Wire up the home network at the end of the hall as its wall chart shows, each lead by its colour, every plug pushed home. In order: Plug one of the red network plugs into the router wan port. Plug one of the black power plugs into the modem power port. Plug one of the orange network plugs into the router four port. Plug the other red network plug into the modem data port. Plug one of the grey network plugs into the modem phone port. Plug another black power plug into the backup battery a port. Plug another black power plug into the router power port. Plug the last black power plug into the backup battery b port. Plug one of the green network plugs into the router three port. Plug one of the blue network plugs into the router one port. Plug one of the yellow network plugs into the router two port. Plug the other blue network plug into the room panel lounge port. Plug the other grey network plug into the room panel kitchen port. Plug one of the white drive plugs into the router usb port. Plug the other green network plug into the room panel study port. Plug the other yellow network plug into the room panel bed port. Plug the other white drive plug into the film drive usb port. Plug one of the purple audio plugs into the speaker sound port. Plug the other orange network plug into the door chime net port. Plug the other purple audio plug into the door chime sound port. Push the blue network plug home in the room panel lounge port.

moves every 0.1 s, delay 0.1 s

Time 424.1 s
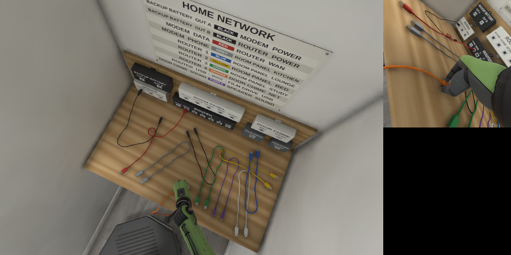C572 R488811278516598513471492595003t516534625i516559625m507545563r490544555e517728192

R500500500t502523491i503478491
hold
R500500501
hold
Rt503520493i504480492
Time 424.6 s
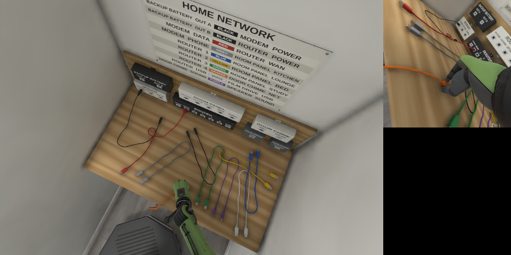C572 R488811278516598513471492596003t515534624i516559625m507545563r490544555e517728192

Rt501509497i501491497
Rt500499500i499500500
Rt500498500i498502500
Rt500497500i499503500
Rt500497500i499504500
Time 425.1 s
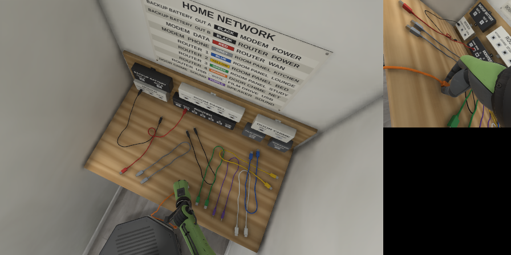C572 R488811278516598513472492596007t515532624i516562626m507545563r490544555e517728192

Rt501497500
Rt501497500
Rt501497500
hold
hold
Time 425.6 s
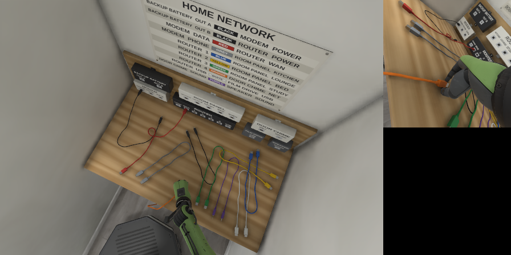C572 R488811278516598513472492596011t515528624i515565626m507545563r490544555e517728192

R500498500
R501495500
R501492500m500499503r500499503
R500489499499500500500t500501500m500499504r500499505
R499486499499500500500m500497506r500499505
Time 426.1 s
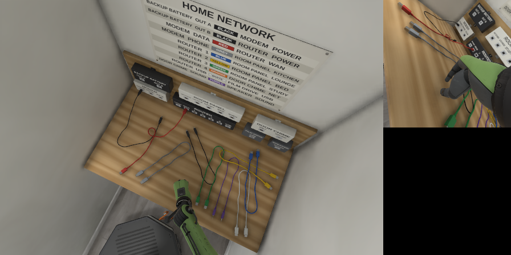C572 R488808278516598512471493596012t515527624i515565626m507544564r490543557e518726193

R499486499499500500500m500500507r500499505
R499491499499500500500r500499505
Rm500500503r500498504
Rm499500502r500499503
Rm499500502
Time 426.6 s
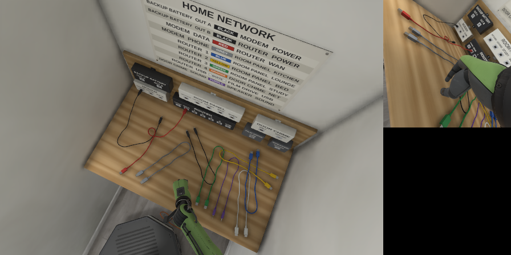C572 R488803278516598511471494596011t516528624i515565626m507543572r490540565e523720196

hold
hold
R500499500m500501501
hold
hold
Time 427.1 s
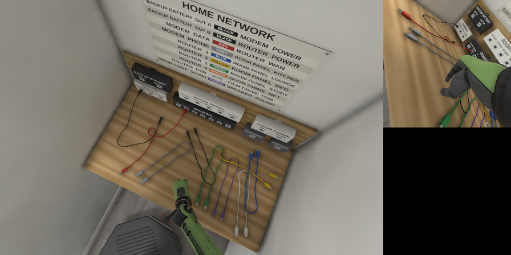C572 R488803278516598511471494596011t516528624i515565626m506543574r490541566e523720196

R500500498500497497500
R501500496499494493500
R502500493498491489500
R502499490497489486500
R504499486496486482500
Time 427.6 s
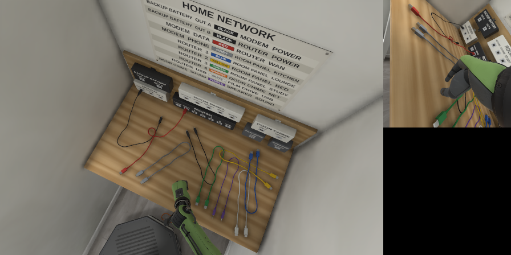C572 R489803276527596511461500592011t516528624i515565626m506544574r490541566e523720196

R506499482494483478500
R507499479492481475500
R508498478490481475500
R510497477488482476500
R511497476486482477500
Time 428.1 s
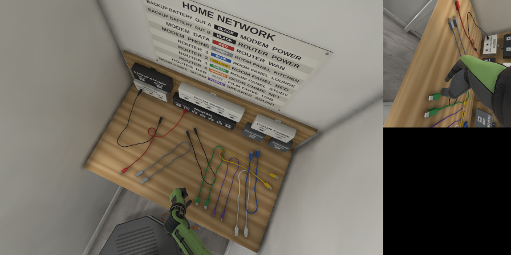C572 R494802265563577513440537571011t516528624i515565626m506544574r490541566e520723190

R511497476484482478500
R511497476483482479500
R511497477482483480500
R512497477480483481500
R512497478479483482500
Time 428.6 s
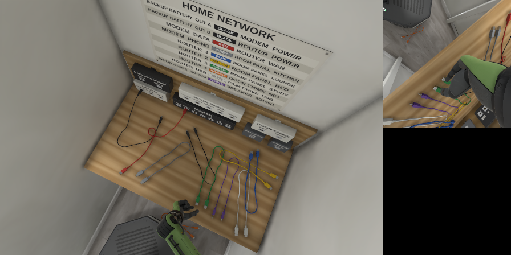C572 R501799254582555516443573538011t516528624i515565626m506544574r490541566e516726186

R513498479477483484500
R513499480476483485500
R513499481475483487500
R513501483474484488500
R513502484473485490500
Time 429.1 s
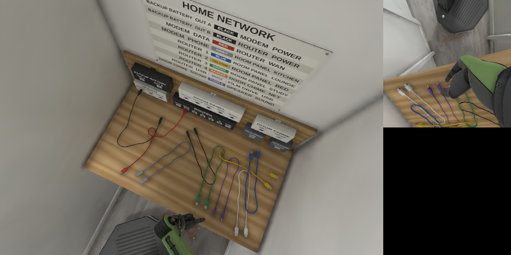C572 R509798242589540524465591480011t516528624i515565626m506544574r490541566e510732182

R513503485473486492500
R514505485472486493500
R514507486471487495500
R514507487471488496500
R512507490474490498500
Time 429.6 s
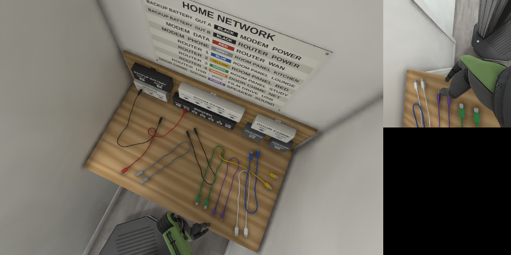C572 R516801234587543525486570430011t516528624i515565626m506544574r490541566e505737184

R510507492478492499500
R506504495487496500500
hold
R500500500500500500500
hold
hold
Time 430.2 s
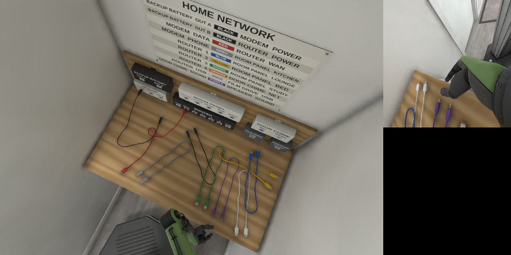C572 R519803232585547522492555417011t516528624i515565626m506544574r490541566e503739185

hold
B496500499
B483500497
B467500494
B455500491
B452500490
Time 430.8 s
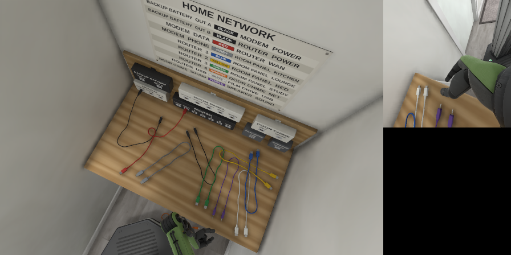C572 R521803226586547521491554416011t516528624i515565626m506544574r490541566e505740178

B457500491
B470500494
hold
hold
B500500500
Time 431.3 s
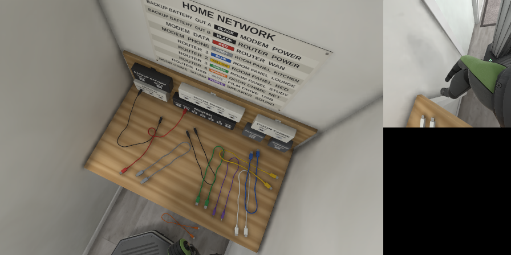C572 R527803204586547520489555417011t516528624i515565626m506544574r490541566e510739158

R500501501
R500503497e500503500
R500506498e500507500
R499510501e500511500
R499513502e500513500
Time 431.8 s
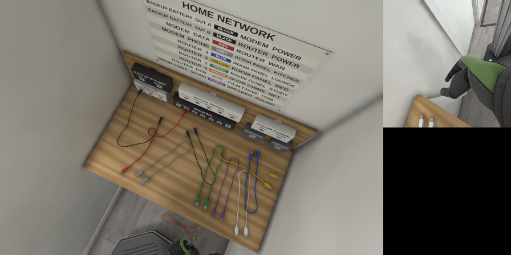C572 R527805204586547519489555417011t516528624i515565626m506544574r490541566e510742158

R500516500e500517500
R500520499e500519500
R500523499e499522500
R499525500e499523500
R499528501e498524500
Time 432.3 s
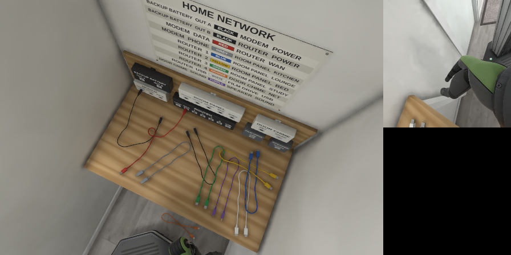C572 R527814204586547519489555417011t516528624i515565626m506544574r490541566e510750158

R499526500e499524500
R499523499e500523500
R499523499e500522500
R500524500e499523500
R500524500e500523500
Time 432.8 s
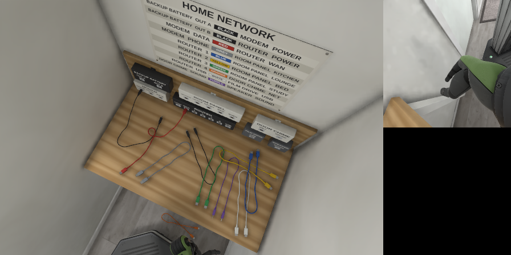C572 R527829204586547519488555417011t516528624i515565626m506544574r490541566e509765158

R499523501e500523500
R499523500e500523500
R499523500e500523500
R499523500e500523500
R499523500e500523500
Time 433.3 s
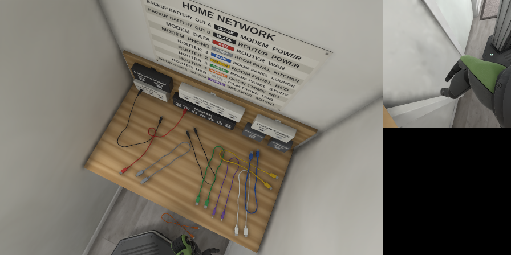C572 R527841204586547519488555417011t516528624i515565626m506544574r490541566e509778158

R500524500e499523500
R500525500e499523500
R499523500e500522500
R499523500e500523500
R499523500e500523500
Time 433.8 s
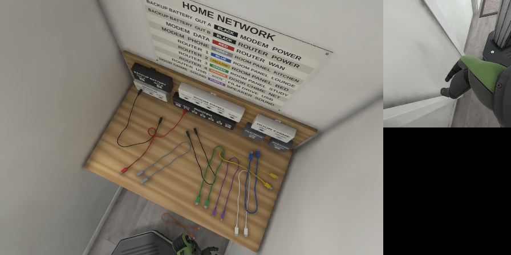C572 R527853204586547519488555417011t516528624i515565626m506544574r490541566e509788158

R500524500e500523500
R499524500e499523500
R499524500e499523500
R499524500e499523500
R499523500e500522500
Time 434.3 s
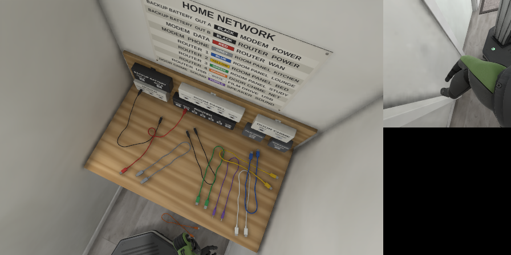C572 R527867204586548519488555417011t516528624i515565626m506544574r490541566e509803158

R499523500e500522500
R500522500e500522500
R500523500e500523500
R499524500e499523500
R499524500e499523500
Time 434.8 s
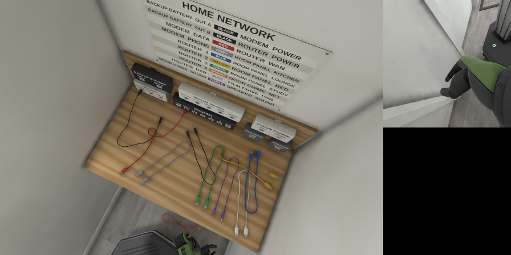C572 R527878204586547519488555417011t516528624i515565626m506544574r490541566e509813158

R500523500e500522500
R500523500e500522500
R499524500e500523500
R499524500e499523500
R499523500e500522500
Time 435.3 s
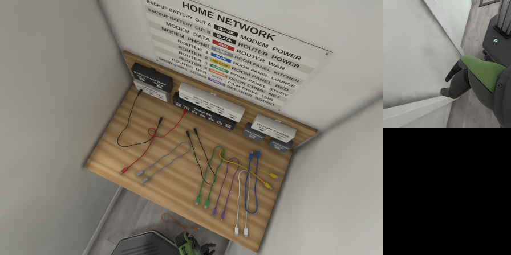C572 R527890204586547519488555417011t516528624i515565626m506544574r490541566e509825158

R500521500e501522500
R500518500e502521499
R500515500e502518499
R500512500e501513499
R500509500e500509500
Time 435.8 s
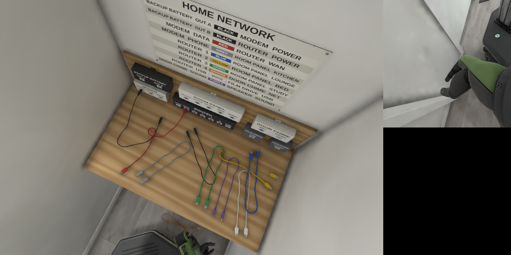C572 R527901204586547519489555417011t516528624i515565626m506544574r490541566e510837158

R500506500e500505500
hold
hold
hold
R500502500
R500505500e500505500
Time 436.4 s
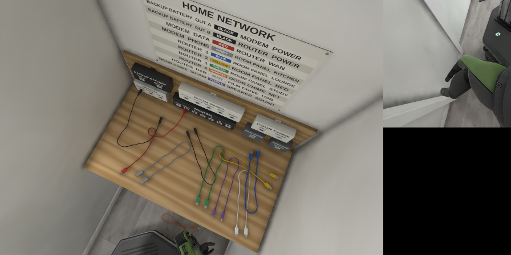C572 R527903204586547519489555417011t516528624i515565626m506544574r490541566e510839158

R500509500e501510500
R500514500e501515500
R500518500e500518500
R499522500e499521500
R499525500e499523500
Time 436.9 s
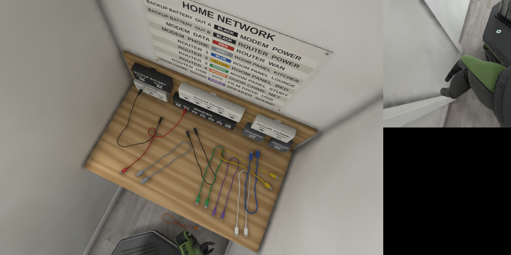C572 R527909204586547519489555417011t516528624i515565626m506544574r490541566e510845158

R500527500e498524500
R500526500e499523500
R499525500e499523500
R499524500e499523500
R499524500e499523500
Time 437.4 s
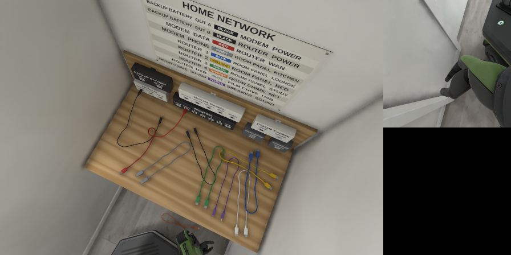C572 R527924204586547519488555417011t516528624i515565626m506544574r490541566e509861158

R500523500e500522500
R500523500e500522500
R500523500e500522500
R499523500e500523500
R499523500e500523500
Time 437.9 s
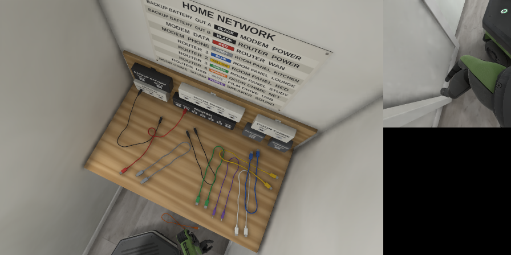C572 R527935204586547519488555417011t516528624i515565626m506544574r490541566e509870158

R499524500e500523500
R499523500e500522500
R500524500e499523500
R500524500e500523500
R500524500e499523500
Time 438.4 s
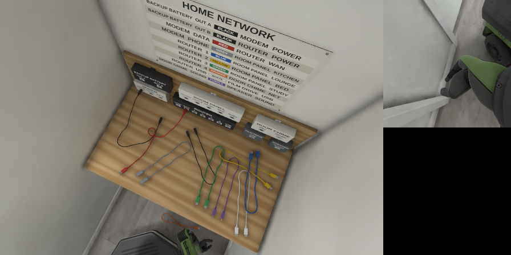C572 R527949204586547519488555417011t516528624i515565626m506544574r490541566e509886158

R499522500e500522500
R499523500e500523500
R500523500e500522500
R500524500e500523500
R499524500e499523500
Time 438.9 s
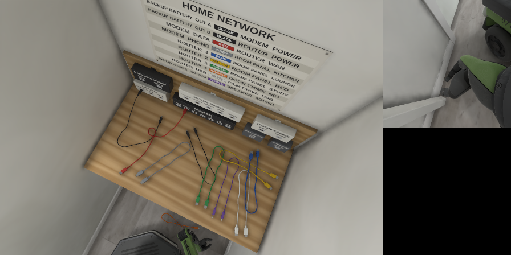C572 R527960204586547519488555417011t516528624i515565626m506544574r490541566e509895158

R499523500e500522499
R499519500e501521499
R500514499e502518499
R500510500e501512499
R500506500
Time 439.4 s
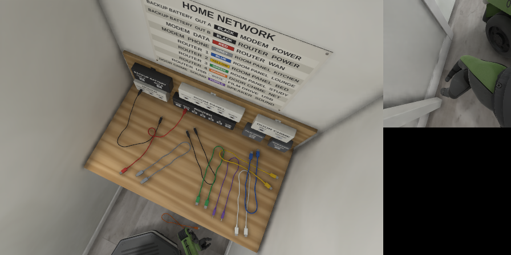C572 R527971204586547519489555417011t516528624i515565626m506544574r490541566e510908158

hold
hold
hold
R496505505499500502500
R491512510497501504500
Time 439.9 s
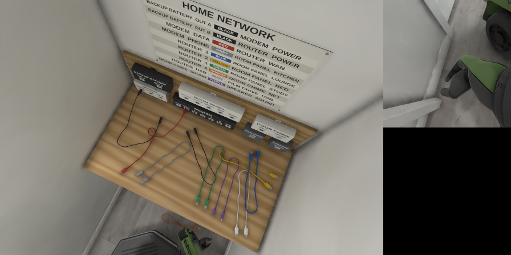C572 R527972204586547519488555417011t516528624i515565626m506544574r490541566e509909158

R484519515495501506500
R479525519492501508500
R472532524487501511500
R467537528483500514500
R466537528480498516500
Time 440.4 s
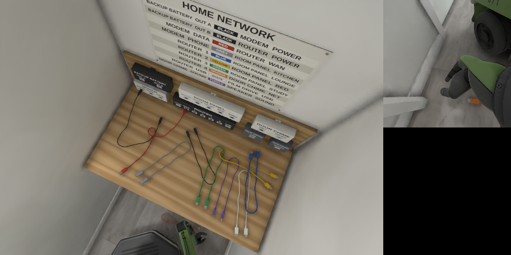C572 R518984212580559511481542411011t516528624i515565626m506544574r490541566e498919168

R468533525480495517500
R474525519483494515500
R481517513488495512500
R487511509492496509500
R491508507495497506500
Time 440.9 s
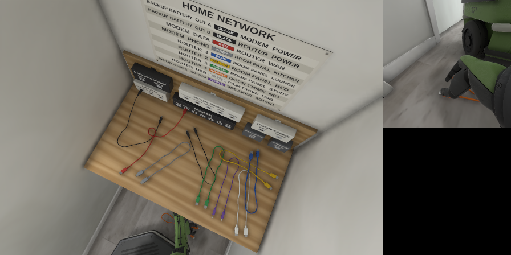C572 R502999223560580492482504402011t516528624i515565626m506544574r490541566e480926193

hold
hold
R499500500500500500500
hold
R500502500
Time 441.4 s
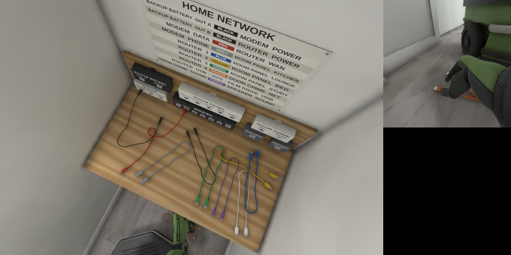C572 R500999225557582491484500401011t516528624i515565626m506544574r490541566e478926195

R503509499
R505515499499501500500
R505517499
R504514499500501501500
R503510500
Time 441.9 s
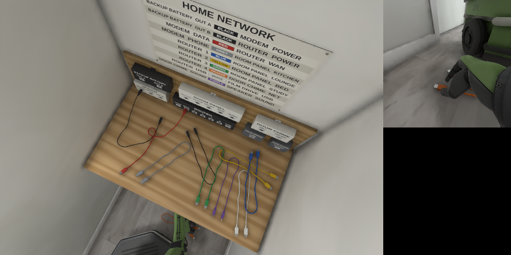C572 R502999224556582489482499402011t516528624i515565626m506544574r490541566e477926199

R503507500
R502504500
hold
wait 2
R500501499
R501502499501500500500
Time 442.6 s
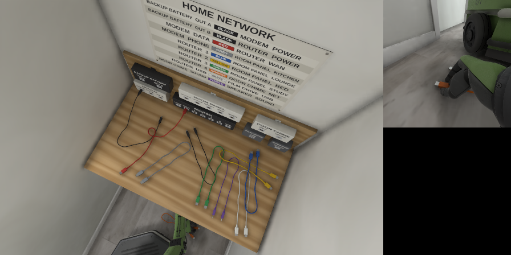C572 R503999224556582489482500402011t516528624i515565626m506544574r490541566e477925202

hold
R501502500
R500502500
R500502500
R500503500
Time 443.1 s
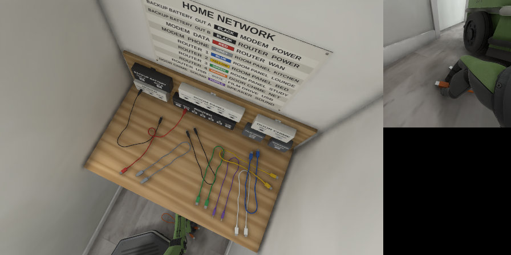C572 R503999224556582490482500402011t516528624i515565626m506544574r490541566e477925202

R500500500
Rt499500500
Ri499500499
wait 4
R499501501
R499501501500500501500t499504500i500498500
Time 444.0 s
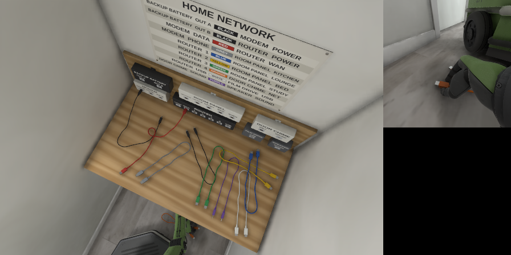C572 R503999224556583490482500402011t515529624i515565625m506544574r490541566e476925202

Rt499504500i500497500
Rt499504500
Rt499505500i501497501
Rt499505500i501497501
Rt498506499i500495500
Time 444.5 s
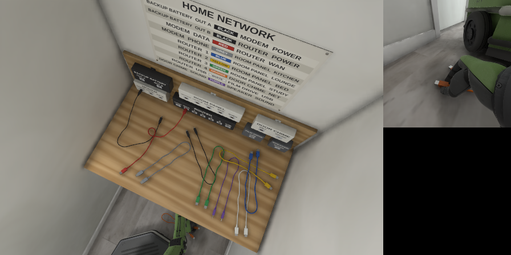C572 R503999224555583491482501402006t517532625i516562626m506544574r490541566e476925202

Rt499503499i500497499
Rt500513496i502487496m500500499r500500499
Rt502524491i504477491m500500497r500500497
Rt502531486i505471486
Rm500500497r500500497
